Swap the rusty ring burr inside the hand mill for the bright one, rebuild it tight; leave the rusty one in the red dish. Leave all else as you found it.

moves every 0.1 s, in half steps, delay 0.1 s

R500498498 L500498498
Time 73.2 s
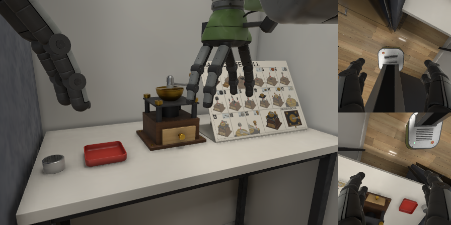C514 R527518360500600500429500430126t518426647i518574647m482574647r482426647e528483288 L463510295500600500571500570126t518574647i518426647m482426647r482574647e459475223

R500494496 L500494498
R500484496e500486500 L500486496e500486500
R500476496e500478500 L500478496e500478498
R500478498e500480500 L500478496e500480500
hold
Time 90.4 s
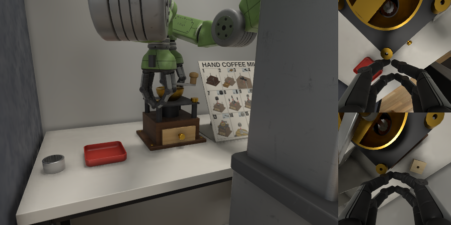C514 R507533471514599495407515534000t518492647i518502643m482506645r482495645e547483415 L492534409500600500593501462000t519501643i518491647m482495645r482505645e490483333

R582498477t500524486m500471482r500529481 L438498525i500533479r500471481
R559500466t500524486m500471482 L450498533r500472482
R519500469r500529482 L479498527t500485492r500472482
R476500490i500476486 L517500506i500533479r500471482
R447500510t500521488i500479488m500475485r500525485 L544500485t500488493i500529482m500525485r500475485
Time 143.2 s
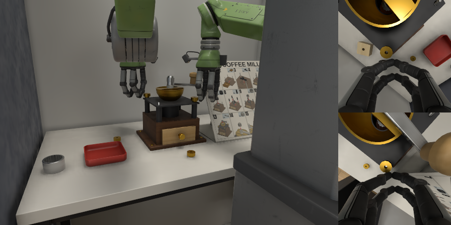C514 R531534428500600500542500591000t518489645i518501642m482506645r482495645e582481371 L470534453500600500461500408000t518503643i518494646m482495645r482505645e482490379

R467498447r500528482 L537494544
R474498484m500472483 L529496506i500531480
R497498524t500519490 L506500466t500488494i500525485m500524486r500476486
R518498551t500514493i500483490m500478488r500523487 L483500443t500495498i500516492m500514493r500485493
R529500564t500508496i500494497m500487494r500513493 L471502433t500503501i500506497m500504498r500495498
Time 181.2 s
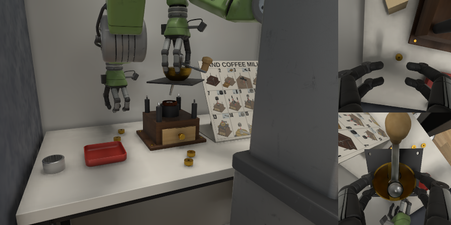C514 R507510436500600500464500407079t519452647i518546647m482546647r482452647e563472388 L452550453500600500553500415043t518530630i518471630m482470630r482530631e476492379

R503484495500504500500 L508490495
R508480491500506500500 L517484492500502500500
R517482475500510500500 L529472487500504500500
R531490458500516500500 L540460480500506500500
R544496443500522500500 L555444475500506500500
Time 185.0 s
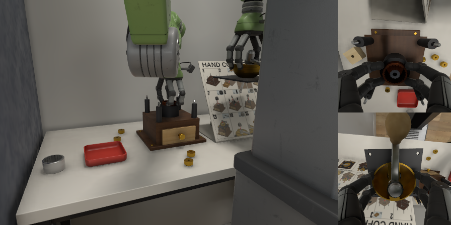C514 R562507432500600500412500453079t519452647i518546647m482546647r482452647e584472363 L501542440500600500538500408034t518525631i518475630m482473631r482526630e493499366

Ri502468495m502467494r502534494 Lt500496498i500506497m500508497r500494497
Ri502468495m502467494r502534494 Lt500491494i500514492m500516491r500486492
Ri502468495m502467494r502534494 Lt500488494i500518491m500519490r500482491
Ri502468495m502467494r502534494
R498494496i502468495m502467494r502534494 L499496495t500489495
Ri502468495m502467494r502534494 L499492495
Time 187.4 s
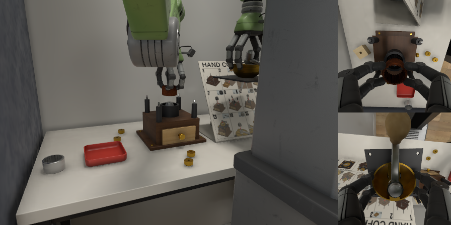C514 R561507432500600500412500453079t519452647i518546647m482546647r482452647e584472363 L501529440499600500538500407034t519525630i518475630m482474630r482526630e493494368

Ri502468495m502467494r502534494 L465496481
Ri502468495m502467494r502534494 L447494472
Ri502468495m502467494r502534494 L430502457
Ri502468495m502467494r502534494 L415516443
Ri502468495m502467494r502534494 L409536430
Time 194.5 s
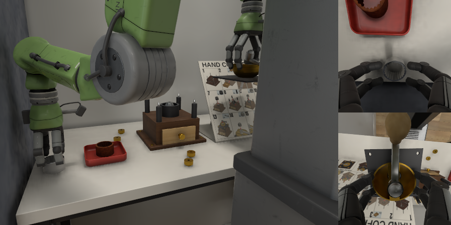C514 R561507432500600500412500453079t519452647i518546647m482546647r482452647e584472363 L427566382501600500538500407047t519531631i518468631m482469630r482532631e488505335

Ri502468495m502467494r502534494 L501506498
Ri502468495m502467494r502534494
Ri502468495m502467494r502534494
Ri502468495m502468494r502534494
Ri502468495m502468494r502534494 Li500501500r500499500
Ri502468495m502467494r502534494 Lt499494500i500507500m500506501r500494500
Ri502468495m502467494r502534494 Lt499489500i500512500m500511501r500489500
Ri502468495m502467494r502534494 Lt500488500i500512500m500512501r500488500
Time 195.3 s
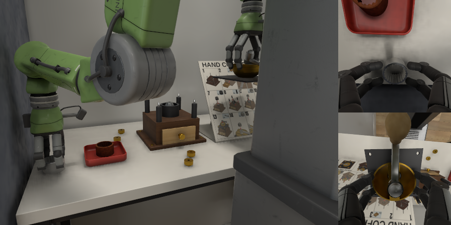C514 R561507432500600500412500453079t519452647i518546647m482546647r482452647e584472363 L427568382500600500538500407040t518528631i518472631m482472631r482529631e488505335

Ri502468495m502468494r502534494 Lt500500498i500502498m500501498r500498498
Ri502468495m502468494r502534494 Lt500495496i500510494m500509494r500491495
Ri502468495m502467494r502534494 Lt500491493i500516490m500515490r500486491
Ri502468495m502467494r502534494 Lt500492496i500513494m500512494r500487494
Ri502468495m502467494r502534494 L501494498
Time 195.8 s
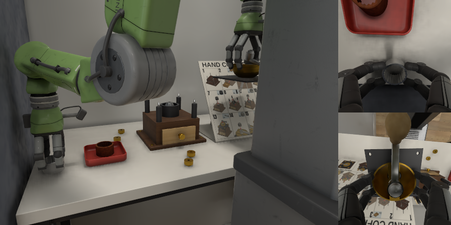C514 R561507432500600500412500453079t519452647i518546647m482546647r482452647e584472363 L427568382501600500538500407035t519526630i518475630m482475630r482526630e488505335

Ri502468495m502468494r502534494 L501488498
Ri502468495m502468494r502534494 L502482497
Ri502468495m502467494r502534494 L502476497
Ri502468495m502467494r502534494 L499468497
Ri502468495m502468494r502534494 L498470499t500491496i500514493m500513494r500486493
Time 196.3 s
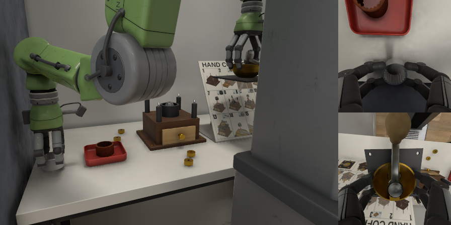C514 R561507432500600500412500453079t519452647i518546647m482546647r482452647e584472363 L427564382500600500538500407035t518526630i518475630m482475630r482526630e488505335

Ri502468495m502468494r502534494 L501478498t500489495i500516492m500516493r500483492
Ri502468495m502468494r502534494 L501488498t500488494i500518490m500518491r500481490
Ri502468495m502467494r502534494 L501492498i500519490
Ri502468495m502467494r502534494
Ri502468495m502468494r502534494
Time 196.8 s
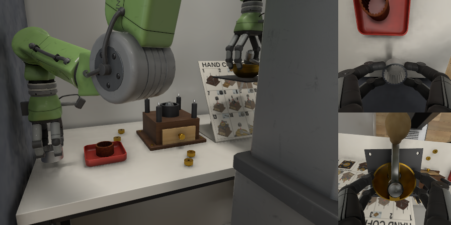C514 R561507432500600500412500453079t519452647i518546647m482546647r482452647e584472363 L427560382501600500538500407035t519526630i518475630m482475630r482526630e487505335

Ri502468495m502468494r502534494
Ri502468495m502468494r502534494 L505496503
Ri502468495m502468494r502534494 L511494509
Ri502468495m502468494r502534494 L525490520
Ri502468495m502468494r502534494 L537484532
Ri502468495m502468494r502534494 L552478548
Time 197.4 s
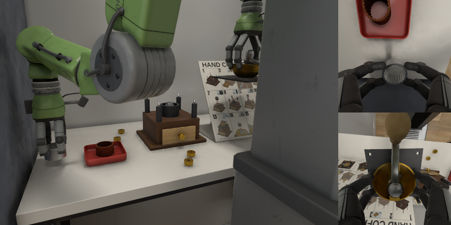C514 R561507432500600500412500453079t519452647i518546647m482546647r482452647e584472363 L430559385500600500538500407035t519526630i518475630m482475630r482526630e488505335

Ri502468495m502468494r502534494 L564472560
Ri502468495m502468494r502534494 L577462570
Ri502468495m502468494r502534494 L584454573
Ri502468495m502468494r502534494 L587448572
Ri502468495m502468494r502534494 L589444569
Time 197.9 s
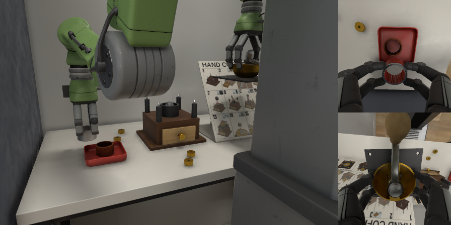C514 R561507432500600500412500453079t519452647i518546647m482546647r482452647e584472363 L448550402500600500538500407035t519526630i518475630m482475630r482526630e487504339

Ri502468495m502468494r502534494 L589440569
Ri502468495m502468494r502534494 L589438566
Ri502468495m502468494r502534494 L589438566
Ri502468495m502468494r502534494 L589438566501498498500
Ri502468495m502468494r502534494 L590444567
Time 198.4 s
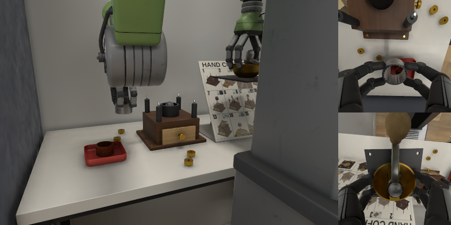C514 R561507432500600500412500453079t519452647i518546647m482546647r482452647e584472363 L471536420500600500538500408035t519526630i518475630m482475630r482526630e487499351

Ri502468495m502468494r502534494 L593454566
Ri502468495m502468494r502534494 L593476559
Ri502468495m502468494r502534494 L585496552
Ri502468495m502468494r502534494 L570510543
Ri502468495m502468494r502534494 L555514533
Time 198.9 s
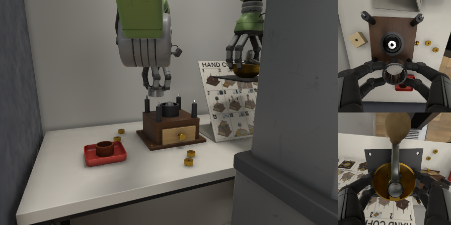C514 R561507432500600500412500453079t519452647i518546647m482546647r482452647e584472363 L494529436500600499539500408035t519526630i518475630m482475630r482526630e491494365

Ri502468495m502468494r502534494 L537512520
Ri502468495m502468494r502534494 L520506510
Ri502468495m502468494r502534494 L508502502
Ri502468495m502468494r502534494
Ri502468495m502468494r502534494
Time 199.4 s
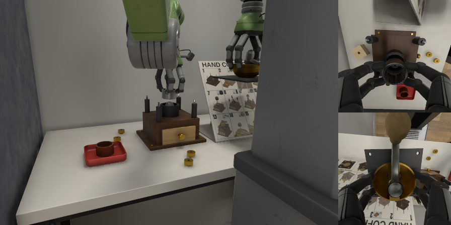C514 R561507432500600500412500453079t519452647i518546647m482546647r482452647e584472363 L501532440500600500539500408035t519526630i518475630m482475630r482526630e493495368

Ri502468495m502468494r502534494
Ri502468495m502468494r502534494
Ri502468495m502468494r502534494 L499498497
Ri502468495m502468494r502534494
Ri502468495m502468494r502534494
Ri502468495m502468494r502534494
Ri502468495m502468494r502534494 L500502496
Ri502468495m502468494r502534494 L502508497
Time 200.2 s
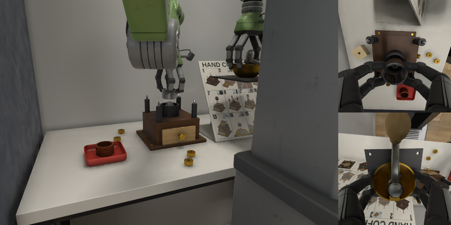C514 R561507432500600500412500453079t519452647i518546647m482546647r482452647e584472363 L501532440500600500539500408035t519526630i518475630m482475630r482526630e493495368

Ri502468495m502468494r502534494 L502512497
Ri502468495m502468494r502534494 L499514497
Ri502468495m502468494r502534494 L499512497
Ri502468495m502468494r502534494 L499510497
Ri502468495m502468494r502534494 L500510496
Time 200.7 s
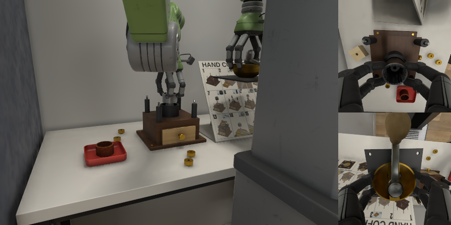C514 R561507432500600500412500453079t519452647i518546647m482546647r482452647e584472363 L501536440500600500539500408035t519526630i518475630m482475630r482526630e493497367

Ri502468495m502468494r502534494 L500510496
Ri502468495m502468494r502534494 L499510497
Ri502468495m502468494r502534494 L499510497
Ri502468495m502468494r502534494
Ri502468495m502468494r502534494 L499502497i501519490m501517492r501481490
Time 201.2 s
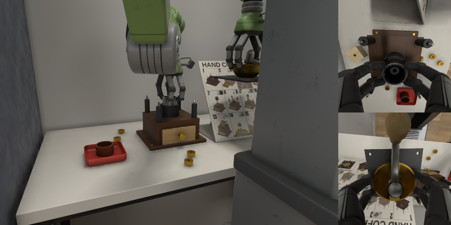C514 R561507432500600500412500453079t519452647i518546647m482546647r482452647e584472363 L501539440500600500539500408035t519526630i518475630m482475630r482526630e493498366

Ri502468495m502468494r502534494 L499498497
Ri502468495m502468494r502534494
Ri502468495m502468494r502534494
Ri502468495m502468494r502534494
Ri502468495m502468494r502534494 L499500497
Ri502468495m502468494r502534494 L499506497
Ri502468495m502468494r502534494 L499510497
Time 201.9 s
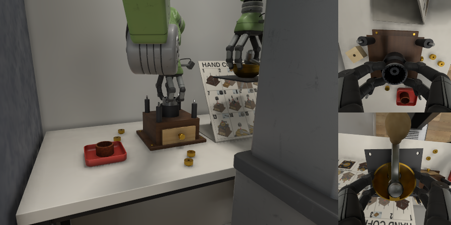C514 R561507432500600500412500453079t519452647i518546647m482546647r482452647e584472363 L501540440500600500539500408035t519526630i518475630m482475630r482526630e493498366

Ri502468495m502468494r502534494 L499512497
Ri502468495m502468494r502534494 L499510497
Ri502468495m502468494r502534494
Ri502468495m502468494r502534494
Ri502468495m502468494r502534494
Ri502468495m502468494r502534494
Ri502468495m502468494r502534494 Lt500492496i501513494m501512495r501487494
Ri502468495m502468494r502534494 Lt500498499i500503499m500503499r500497499
Ri502468495m502468494r502534494 Lt500501500i500499500m500499500r500501500
Ri502468495m502468494r502534494 Lt500502500i500498500m500498500
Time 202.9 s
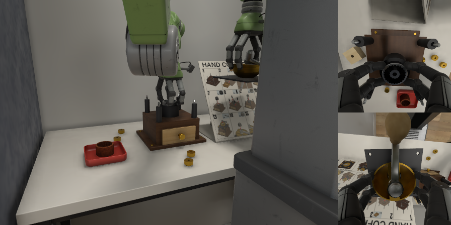C514 R561507432500600500412500453079t519452647i518546647m482546647r482452647e584472363 L501542440500600500539500408035t519526630i518475630m482475630r482526630e493498366

Ri502468495m502468494r502534494 Lt500503500i500498500m500498500r500502500
Ri502468495m502468494r502534494 Lt500503500i500497500m500497500r500503500
Ri502468495m502468494r502534494 Lr500503500
Ri502468495m502468494r502534494 Li500498500
Ri502468495m502468494r502534494
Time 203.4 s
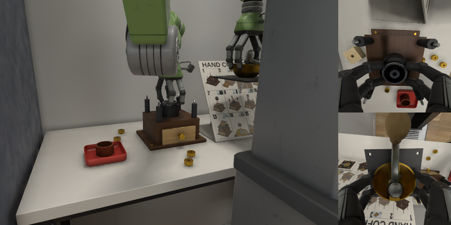C514 R561507432500600500412500453079t519452647i518546647m482546647r482452647e584472363 L501542440500600500539500408043t519530630i518471631m482471630r482530630e493498366

Ri502468495m502468494r502534494 Li500499500
Ri502468495m502468494r502534494
Ri502468495m502468494r502534494 L499492497
Ri502468495m502468494r502534494 L499482497
Ri502468495m502468494r502534494 L498474496
Ri502468495m502468494r502534494 L499472495
Ri502468495m502468494r502534494 L499474497
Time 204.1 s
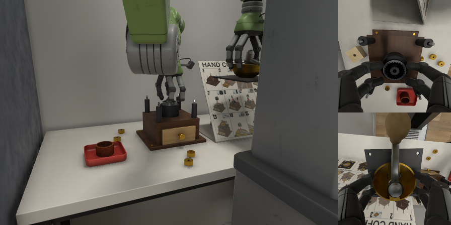C514 R561507432500600500412500453079t519452647i518546647m482546647r482452647e584472363 L501537440500600500539500408043t519530630i518470631m482471630r482530630e493497367

Ri502468495m502468494r502534494 L499480497
Ri502468495m502468494r502534494 L499488497
Ri502468495m502468494r502534494
Ri502468495m502468494r502534494 Lm500499500
Ri502468495m502468494r502534494
Ri502468495m502468494r502534494
Ri502468495m502468494r502534494
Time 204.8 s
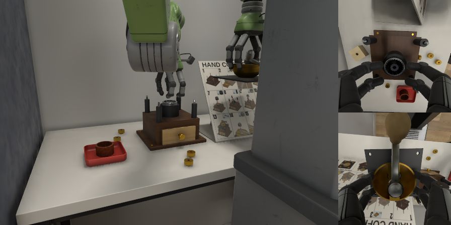C514 R561507432500600500412500453079t519452647i518546647m482546647r482452647e584472363 L501535440500600500539500408043t519530630i518470631m482470630r482530630e493496367

R498496496i502468495m502468494r502534494 L499496497
R490496494500498500500i502468495m502468494r502534494 L499488497
R480496490500494500500i502468495m502468494r502534494 L492480498
R467498485500488500500i502468495m502468494r502534494 L476474502
R455500477500484500500i502468495m502468494r502534494 L452474506500498500500
R441502471500480500500i502468495m502468494r502534494 L424482512500494500500
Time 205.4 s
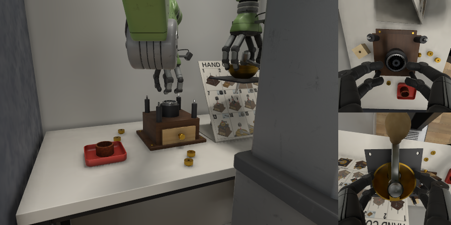C514 R555508429500600500416500446079t519452647i518546647m482546647r482452647e585473363 L496530441500600500539500408043t519530630i518470631m482470630r482530630e492494369

R430502464500476500500i502468495m502468494r502534494 L405494514500492500500
R424502460500472500500i502468495m502468494r502534494 L389512512500490500500
R419502460499470502500i502468495m502468494r502534494 L389532509500490500500
R418502466499470502500i502468495m502468494r502534494 L396550514501490503500
R416500477499470502500i502468495m502468494r502534494 L408560521501490503500
